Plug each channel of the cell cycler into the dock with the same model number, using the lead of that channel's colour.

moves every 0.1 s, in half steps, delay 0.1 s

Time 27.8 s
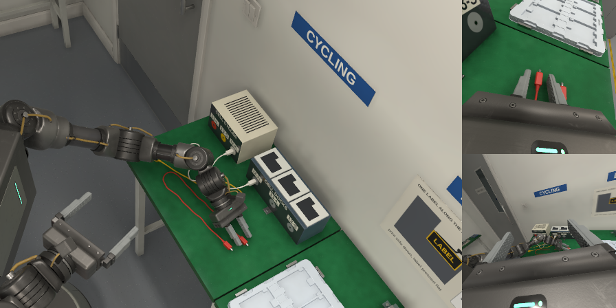C553 R478733387556507583583504444110e450752274 L568868448557557441428500431034e470836507

hold
L500500500500500500466
hold
hold
L500498500
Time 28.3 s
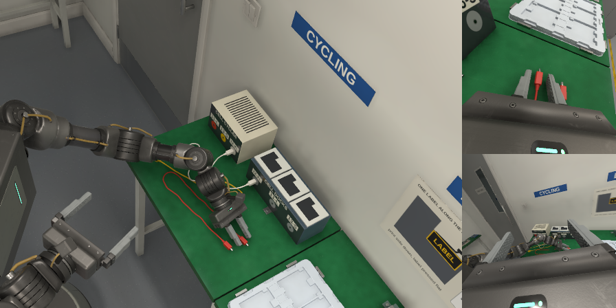C553 R478733387556507583583504444110e450752274 L568869448557557441428500431024e470836507

hold
hold
hold
hold
L500476502500494500500
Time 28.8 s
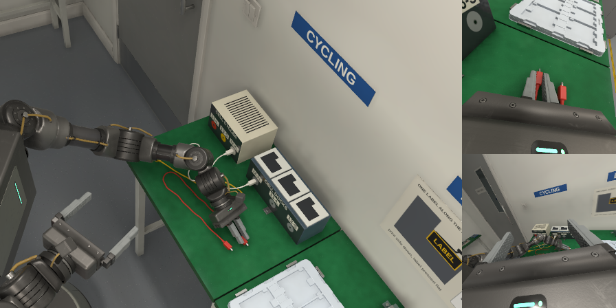C553 R478733387556507583583504444110e450752274 L568869448557557441428500431013e470836507

L497452508500488500500
L487432531500480500500
L474430556500472500500
L466440581498464498500e456516552
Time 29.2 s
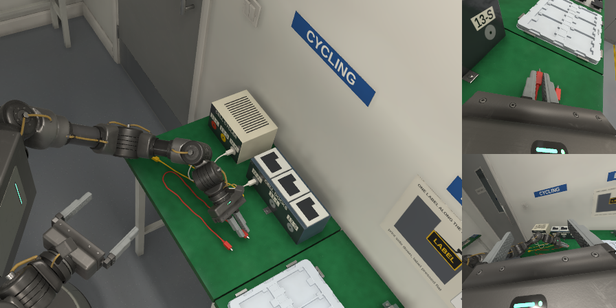C553 R478733387556507583583504444110e450752274 L566859451562557447435500424013e468836510

L462456593498464498500e450518553
L459472602500462500500e446516557
L459478604500462500500e446506557
L457484604500462500500e444504555
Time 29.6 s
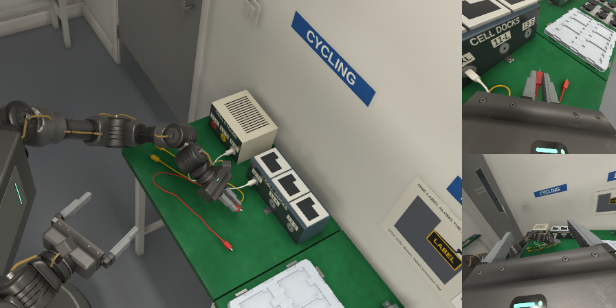C553 R478733387556507583583504444110e450752274 L559851470574557464456500410013e459839521

L457488608500462500500e442502554
L457494608500464500500e445500551
L459496608500462500500
L459498606500462500500
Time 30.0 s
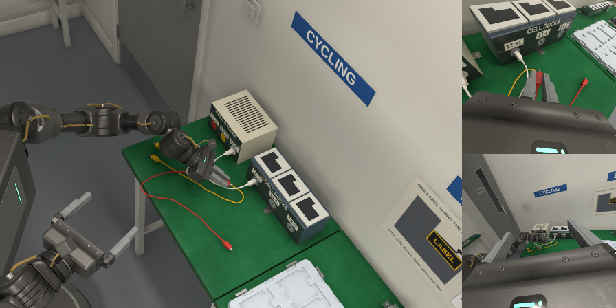C553 R478733387556507583583504444110e450752274 L550849491581556483480500402013e448839532

L459498608500462500500
L458502610500462500500
L460504611500462500500e446494535
L460508611502462500500e447496529
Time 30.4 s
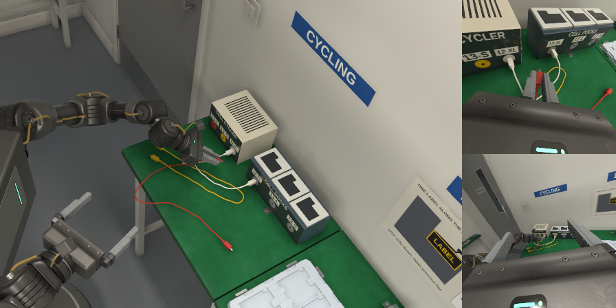C553 R478733387556507583583504444110e450752274 L542849512583556504506499400013e437837541

L460510611502462500500e449494527
L462514611502460500500e451494527
L466518613500460498500e451494523
L473528610500460500500
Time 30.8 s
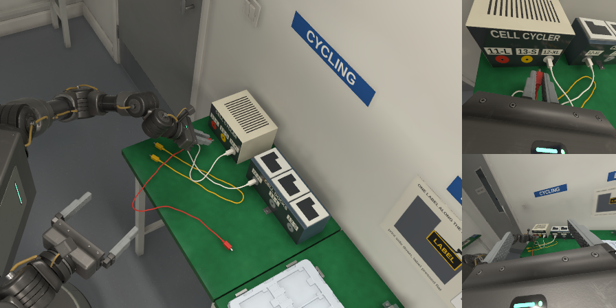C553 R478733387556507583583504444110e450752274 L535851534579556526531500405013e427836546

L481538603500464500500
L494544574502470500500
L505540545502480500500
L506526517
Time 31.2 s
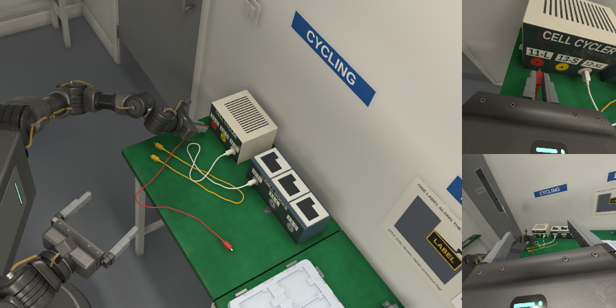C553 R478733387556507583583504444110e450752274 L532858552571556543552500414013e421835550

L504510504500496498500
hold
L500498498500500500500
hold
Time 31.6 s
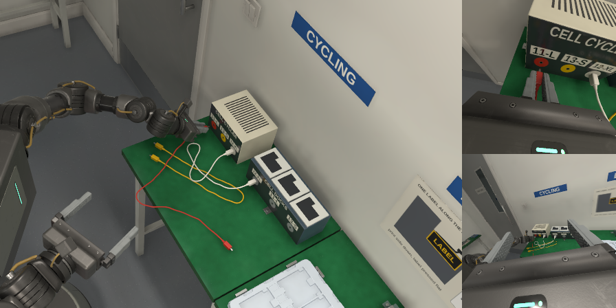C553 R478733387556507583583504444110e450752274 L533860553570555545554500416013e421834550

hold
L500500500
L504500502
L511500507
L517498510500500502500
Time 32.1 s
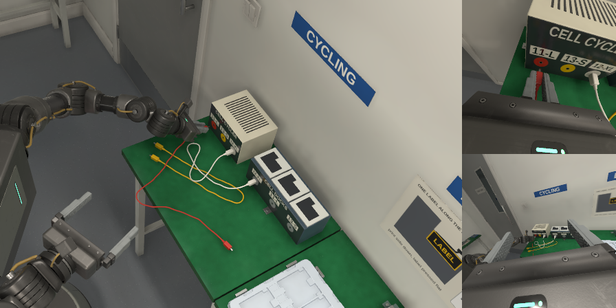C553 R478733387556507583583504444110e450752274 L533861553570556545554500416013e421835549

L517498510
L515500510
L515500510
L517500510
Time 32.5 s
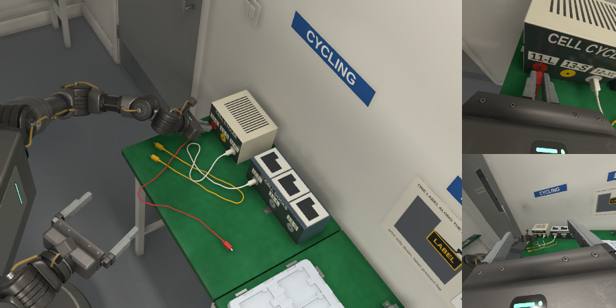C553 R478733387556507583583504444110e450752274 L536860555569557545554500416013e424834549

L521498512
L524498517
L528498519
L524500517500500496500
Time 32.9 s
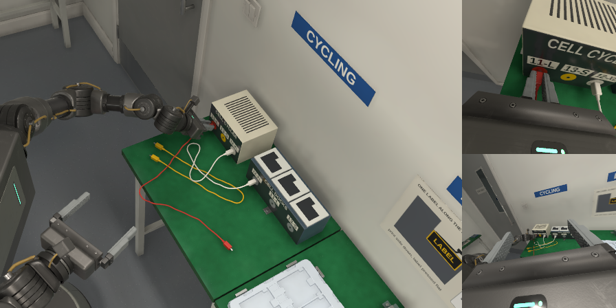C553 R477733387556507583583504444110e450752274 L538860556569557545554501416013e427834548

L525498515
L519498512
L511498507
L506498503
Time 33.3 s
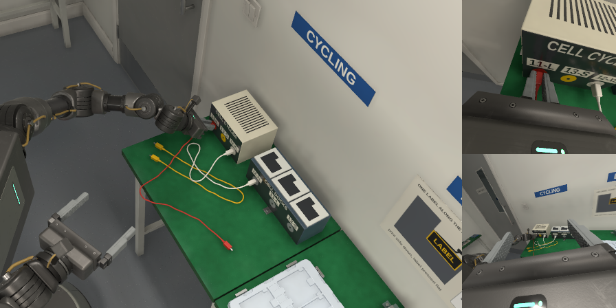C553 R477733386556507583583504444110e450752274 L539860556569558544554501416013e427834548

L500498498
L498498498
L498498498
hold
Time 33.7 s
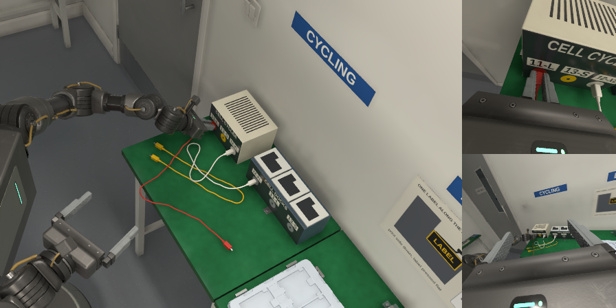C553 R478733387556507583582504444110e450752274 L539861556569557545554500416013e426834548

hold
hold
L498498498500500500521
hold
hold
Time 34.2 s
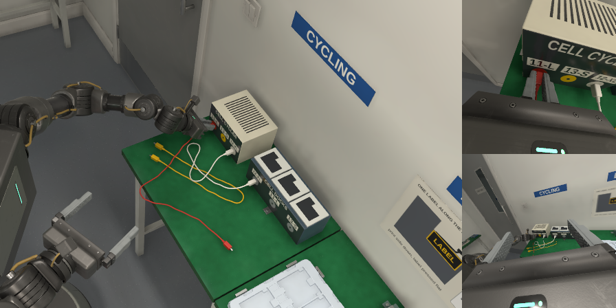C553 R478733387556507583582504444110e450752274 L539861556569557545554500416013e426834548

hold
L500500500
hold
hold
hold
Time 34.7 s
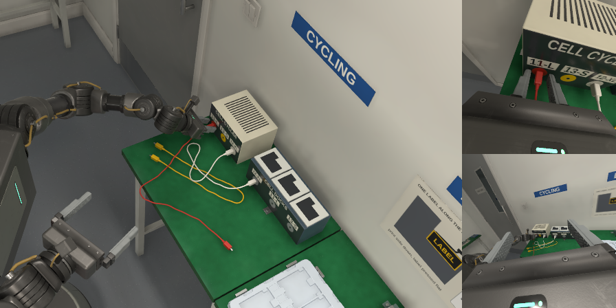C553 R478733387556507583583504444110e450752274 L538860556569556545554500416034e426834548

hold
L493478491500504500500e496506498
L488456477500510500500e496508496
L488442444500522500500e503510490
L495442413500532500500e513510487
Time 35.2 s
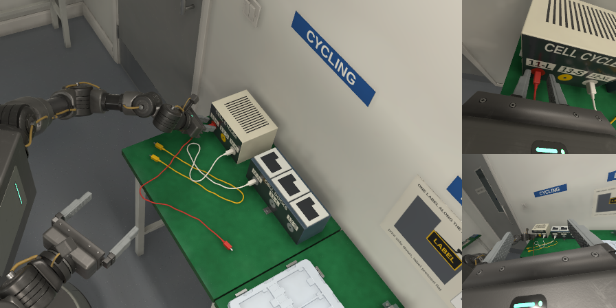C553 R478733387556507583583504444110e450752274 L537857554571556543552500414034e425835548

L503456390500540500500e524510484
L510470380500542500500e530508483
L513486375500544500500e532508481
L515490375500544500500e532508479
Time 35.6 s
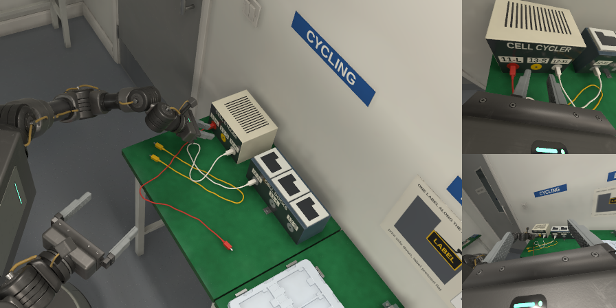C553 R478733387556507583583504444110e450752274 L537848535579556525530500405034e429837545

L517496375498542500500
L519498375498542500500
L519502375500542500500
L519502375500544500500e544512462
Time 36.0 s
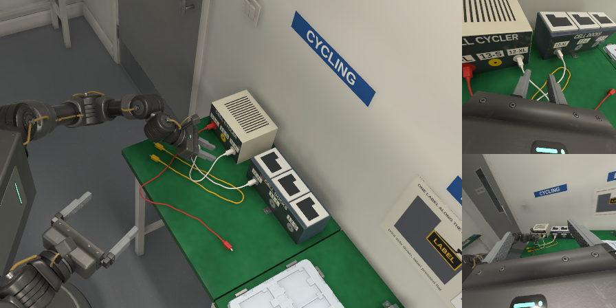C553 R478733387556507583583504444110e450752274 L540846511583556502502500400034e435838541

L519504375500544500500e547514457
L521506375498542500500e547514453
L521512375500542500500e547512451
L521514377500542500500e548510449
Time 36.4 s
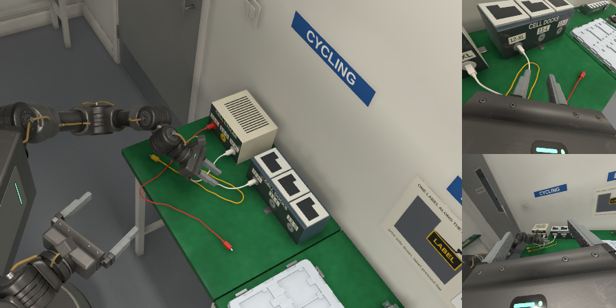C553 R478733387556507583582504444110e450752274 L544847487580556478474500403034e444841533

L521516377500542500500e550508445
L523520378498542500500e548506443
L524528382498542500500e546504440
L523536390500542500500e544502440
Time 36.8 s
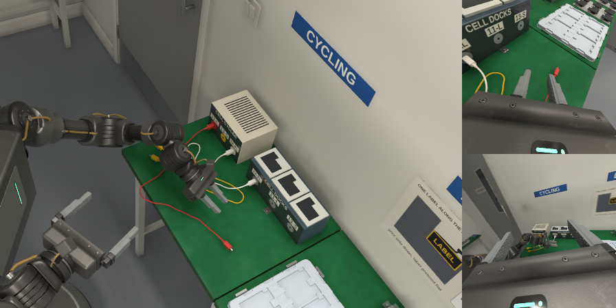C553 R478733387556507583582504444110e450752274 L548851463571556457448500415034e454843522

L518542421500532500500
L513542453500522500500
L506528483
L500512496
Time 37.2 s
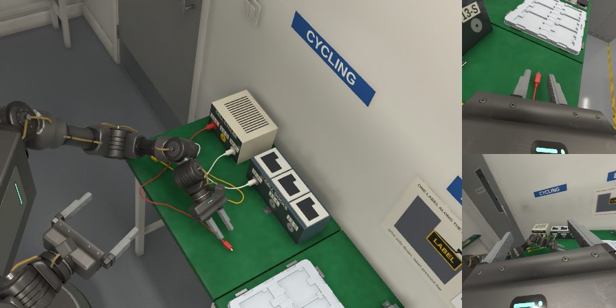C553 R478733387556507583582504444110e450752274 L552858446559556442430500429034e460843513

hold
hold
hold
L507510495500502500500
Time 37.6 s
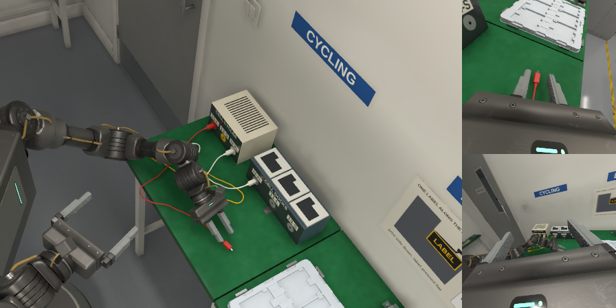C553 R478733387556507583583504444110e450752274 L552860445558556441429500430034e460843512

L513522489
L516534486
L512538485
L507532493
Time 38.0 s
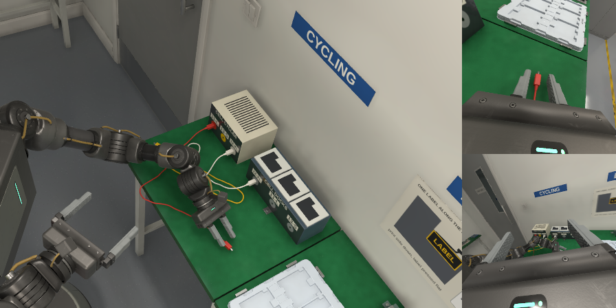C553 R478733387556507583582504444110e450752274 L554864443558556441428500430034e461844510

L502522496
L500512500
hold
hold
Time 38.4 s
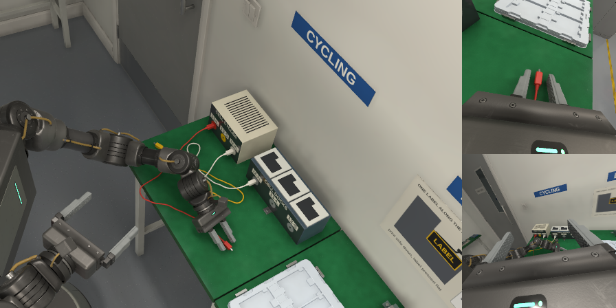C553 R478733387556507583583504444110e450752274 L555869443558556441428500430034e460845509

hold
L500498500500500500466
hold
hold
hold
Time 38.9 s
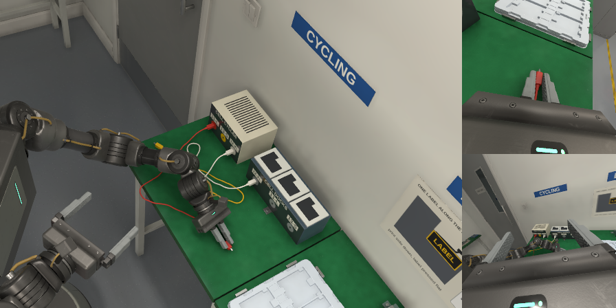C553 R478733387556507583583504444110e450752274 L555868443558556441428500430014e460845509

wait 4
L500484500500494500500
L502468502500488500500
L507456509500476500500
L512456515498466500500e495510489
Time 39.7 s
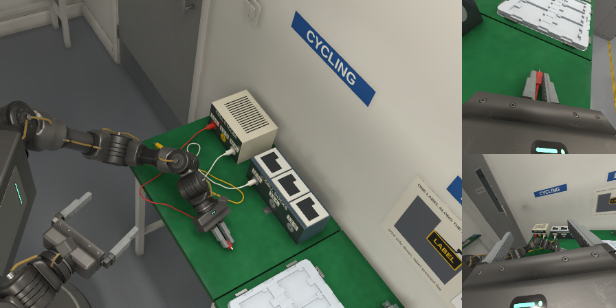C553 R478733387556507583583504444110e450752274 L555866443560556443431500428013e460845509

L518462524498460500500e494514483
L523470531500458500500
L527476535500458498500
L530482537500458498500
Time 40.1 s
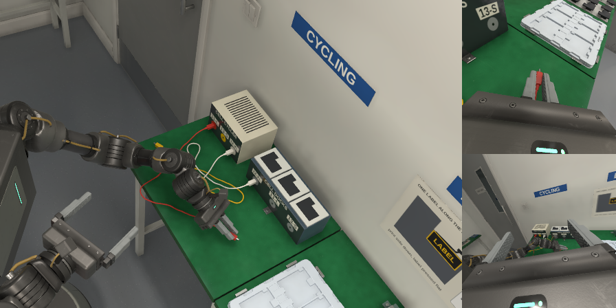C553 R478733387556507583583504444110e450752274 L558858447572556459450499413013e460847507

L530486539500458500500
L530488539500458500500
L530490539500458498500
L530494539500458498500
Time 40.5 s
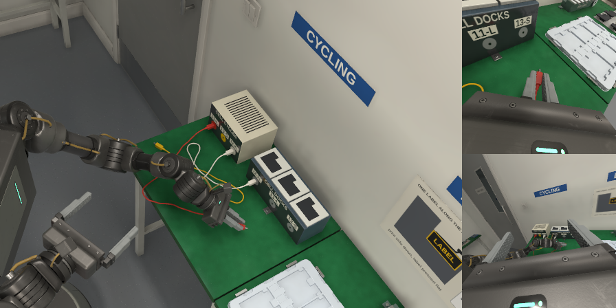C553 R478733387556507583583504444110e450752274 L564855454581556480477499403013e460848504

L532496541502458498500
L532498541502458500500
L532500541500458500500
L532502540500458500500
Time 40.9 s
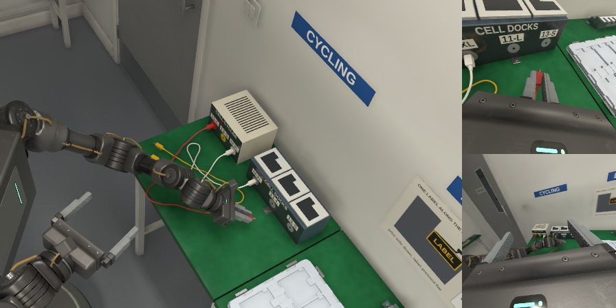C553 R478733387556507583582504444110e450752274 L571854462583555504504500400013e464844504

L532506538500458498500
L533510536500458498500
L531514535500458500500
L531518531500460500500
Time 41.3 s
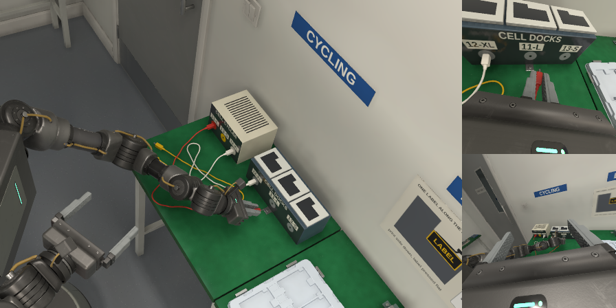C553 R478733387556507583582504444110e450752274 L577856470579555527532499405013e472836502

L524522523502468500500
L517520514502478500500
L507512507500488500500
hold
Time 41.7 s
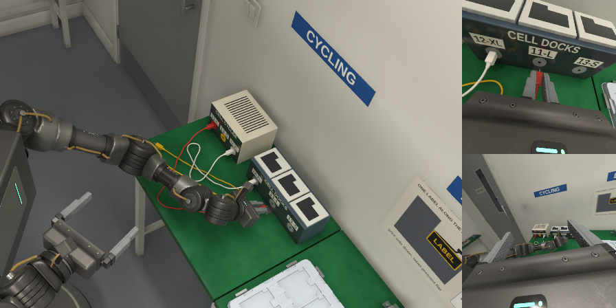C553 R478733387556507583582504444110e450752274 L582860474571555544552500415013e479830494

hold
hold
hold
L508500505
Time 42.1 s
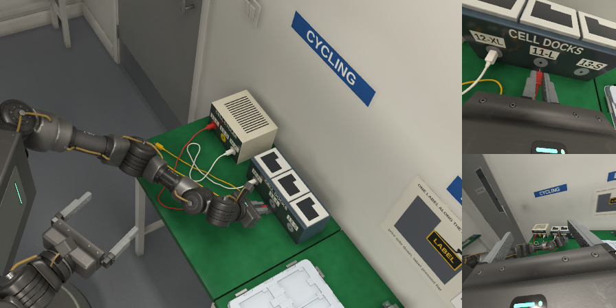C553 R478733387556507583583504444110e450752274 L582860475570555545554500416013e479830493

L515500510
L519500512
L517500510
L515500510
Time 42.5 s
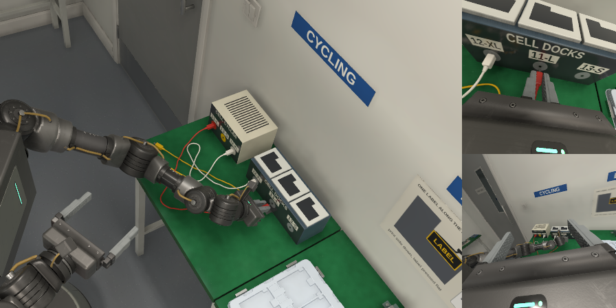C553 R478733387556507583583504444110e450752274 L585860476570555545554500416013e480829491

L515498510
L519500510
L525500515
L528500517
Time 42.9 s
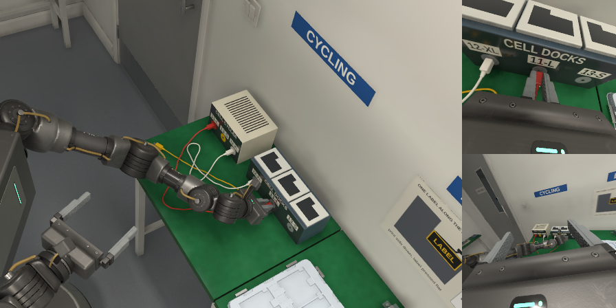C553 R477733387556507583583504444110e450752274 L587860478569556546555500416013e481828490

L532500519
hold
hold
L517500510
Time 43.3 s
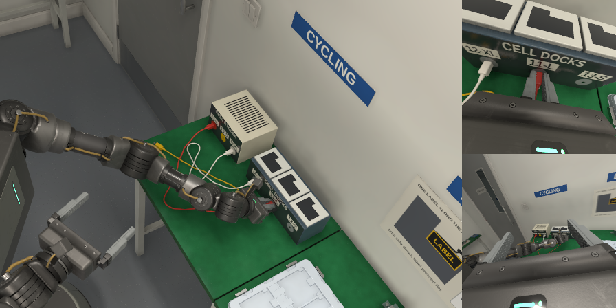C553 R476733386556507583583504444110e450752274 L588860478569556545554501416013e481827488

L510500505
L504500502
L500500500
L500500498
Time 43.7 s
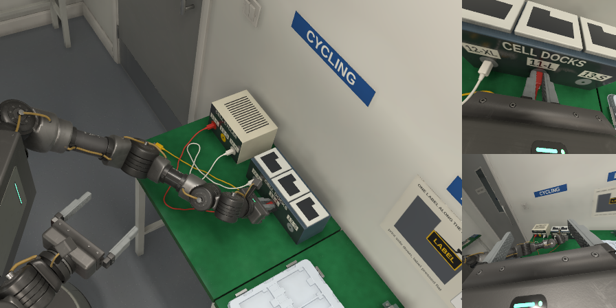C553 R478733387556507583583504444110e450752274 L588860478570556545554500416013e481828490

hold
hold
L500500498500500500521
hold
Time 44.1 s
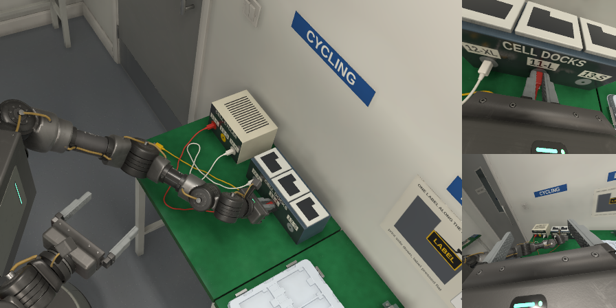C553 R478733387556507583583504444110e450752274 L588860478570555545554500416013e481828490

hold
L500500502
hold
hold
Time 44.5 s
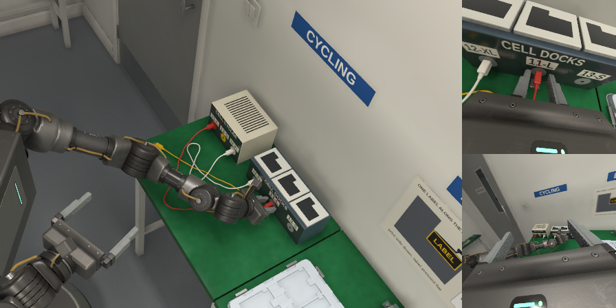C553 R478733387556507583582504444110e450752274 L588860478570555545554500416034e481828490

hold
L492476495e497502506
L487450491500504500500e496500518
L479426486500518500500e486506539
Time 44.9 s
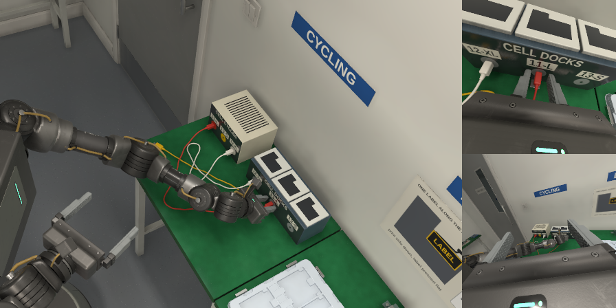C553 R478733387556507583583504444110e450752274 L587858478570555545554500416034e481828490

L472414483500530500500
L466404480500538500500
L464402478500540500500
L468416481500534500500
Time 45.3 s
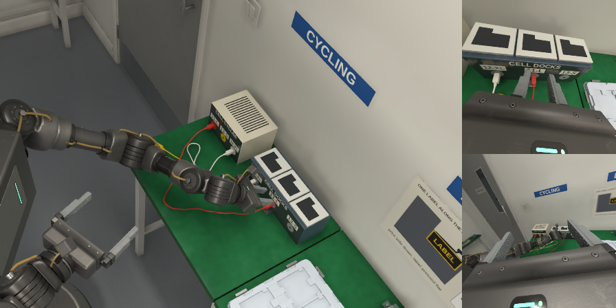C553 R478733387556507583583504444110e450752274 L582841474578555530536500407034e477830498

L475440485500524500500
L487468491500512500500
hold
hold
